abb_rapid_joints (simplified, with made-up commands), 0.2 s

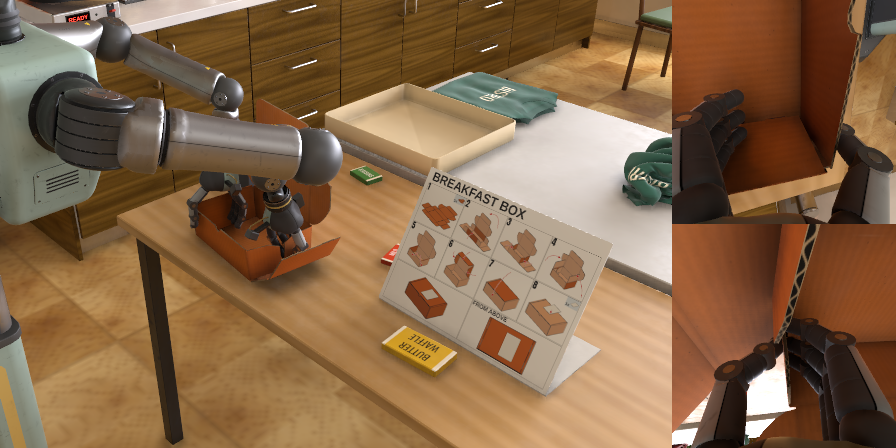R joints 74 30 -101 94 -59 -30 60, 562 -109 43, 30 5 -95, 2 100 6, 0, tips 0 -8 144, 23 7 146, 0 7 146, -23 7 147. L joints 81 18 -108 78 -75 4 136, 507 112 50, -17 4 -98, -95 26 18, 84, tips 0 52 145, 23 -50 147, 0 -50 147, -23 -50 147. Torso joints 792. Base. Camera -434 -1274 1011, 60 62 -51, 72 -70 0
T_ROB_R: MoveAbsJ [73.7,29.7,-100.9,94.1,-59.5,-29.6,60.1], v10, fine, tool0;
T_ROB_R: g_MoveTo 0.0;
T_ROB_R: Set_thumb [0.0,-7.5,144.3];
T_ROB_R: Set_index [23.0,7.4,146.2];
T_ROB_R: Set_middle [0.0,7.3,145.9];
T_ROB_R: Set_ring [-23.0,6.9,146.8];
T_ROB_L: MoveAbsJ [81.2,17.8,-108.2,77.9,-74.6,3.7,135.6], v10, fine, tool0;
T_ROB_L: g_MoveTo 84.2;
T_ROB_L: Set_thumb [0.0,51.7,144.8];
T_ROB_L: Set_index [23.0,-49.6,146.6];
T_ROB_L: Set_middle [0.0,-50.2,147.0];
T_ROB_L: Set_ring [-23.0,-49.8,146.8];
Set_torso [791.8];
Set_base [0.0,0.0,0.0];

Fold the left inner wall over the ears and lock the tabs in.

T_ROB_R: MoveAbsJ [73.7,29.6,-100.9,94.0,-59.6,-29.5,60.1], v10, fine, tool0;
T_ROB_R: Set_thumb [0.0,12.3,133.5];
T_ROB_R: Set_index [23.0,-9.0,138.0];
T_ROB_R: Set_middle [0.0,-4.1,141.0];
T_ROB_R: Set_ring [-23.0,-5.4,140.9];
T_ROB_L: MoveAbsJ [83.3,18.3,-111.4,80.8,-71.4,3.8,133.4], v80, fine, tool0;
T_ROB_L: g_MoveTo 83.1;
T_ROB_L: Set_thumb [0.0,51.3,145.0];
T_ROB_L: Set_index [23.0,-47.6,146.6];
T_ROB_L: Set_middle [0.0,-50.3,147.1];
T_ROB_L: Set_ring [-23.0,-48.3,146.4];
Set_torso [790.2];
Set_base [0.1,0.0,0.0];
